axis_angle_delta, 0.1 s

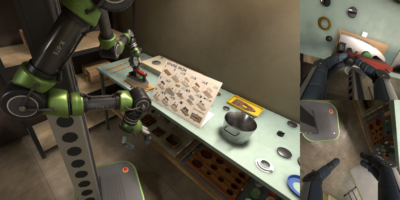R 161 -216 152, 31 1 -95, 95 4 31, 49, tips 0 -34 146, 12 32 147, -12 32 147. L 344 552 144, 1 0 -100, 60 -80 0, 17, tips 0 18 145, 12 -15 147, -12 -17 146. Base. Camera 13 -731 775, 28 76 -59, 95 -31 4

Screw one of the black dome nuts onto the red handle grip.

right position: 0.0 0.0 0.0; rotation: -0.95 -0.31 0.04 0.1; gripper: 5.0; thumb: 0.0 0.0 0.0; index: 0.0 0.0 0.0; middle: 0.0 0.0 0.0
left position: 0.0 0.2 0.0; rotation: 0.00 0.00 1.00 23.2; gripper: 2.2; thumb: 0.0 0.2 0.0; index: 0.0 -0.2 0.0; middle: 0.0 -0.3 0.0
base: 0.0 0.0 0.0
